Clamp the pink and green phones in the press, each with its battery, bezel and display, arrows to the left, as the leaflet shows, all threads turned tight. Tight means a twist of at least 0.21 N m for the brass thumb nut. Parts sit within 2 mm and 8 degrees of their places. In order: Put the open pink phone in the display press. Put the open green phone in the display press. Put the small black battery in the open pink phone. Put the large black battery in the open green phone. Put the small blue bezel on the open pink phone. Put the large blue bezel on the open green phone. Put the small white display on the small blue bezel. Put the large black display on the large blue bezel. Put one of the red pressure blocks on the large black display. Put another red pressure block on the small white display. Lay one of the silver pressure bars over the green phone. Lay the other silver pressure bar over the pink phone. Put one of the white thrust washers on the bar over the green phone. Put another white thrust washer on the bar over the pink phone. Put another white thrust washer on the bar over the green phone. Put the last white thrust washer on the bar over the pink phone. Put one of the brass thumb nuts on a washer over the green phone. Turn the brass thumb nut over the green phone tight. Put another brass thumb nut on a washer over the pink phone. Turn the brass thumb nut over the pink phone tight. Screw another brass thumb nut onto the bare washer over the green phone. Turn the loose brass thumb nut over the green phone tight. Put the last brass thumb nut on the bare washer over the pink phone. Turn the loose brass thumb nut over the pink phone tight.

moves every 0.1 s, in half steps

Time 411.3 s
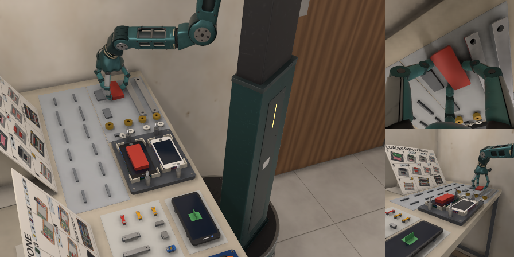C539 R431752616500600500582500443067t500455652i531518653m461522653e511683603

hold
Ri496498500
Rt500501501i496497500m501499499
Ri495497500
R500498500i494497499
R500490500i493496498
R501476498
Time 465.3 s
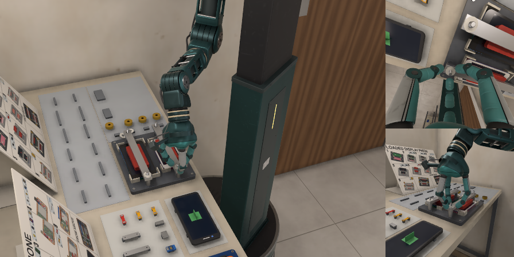C539 R494741506500600500479500598029t500477653i520512652m480511653e513681585

Ri505503501
Ri500500501
R500500500i498499500
Ri497498500
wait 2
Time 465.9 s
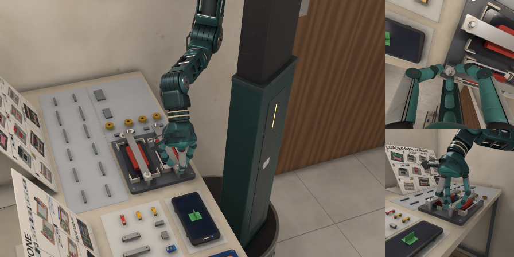C539 R494741506500600500479500598030t500477653i520512653m480512653e513681585

R494480508
R484462521500496500500
R464464545500492500500
R447480570500486500500
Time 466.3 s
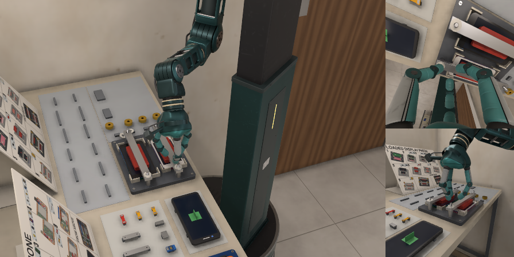C539 R489735513500600500475500597030t500477653i520512653m480512653e513682588

R432492587500484500500
R427498593500482500500
R426500595502482501500
R425502593503482500500
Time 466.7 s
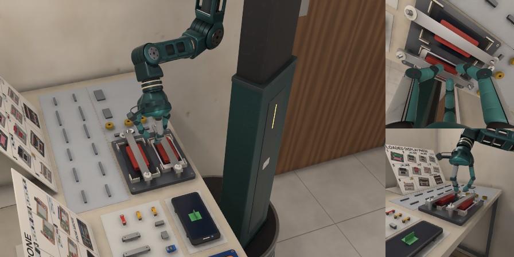C539 R474734533500600499463501593030t500477653i520512653m479512653e514683596

R423510595503482500500
R425522593502482501500
R430542590502482501500
R437558580503484500500
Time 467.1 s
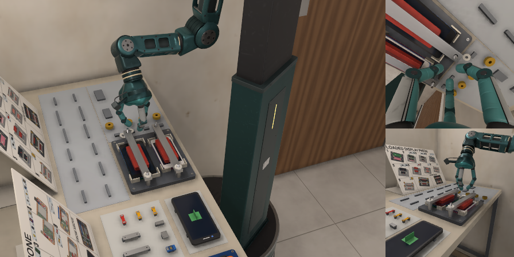C539 R458741552500600499451501587030t500477653i520512653m479512653e510682597

R455552556503488500500
R474534531
R490514510
R498504503
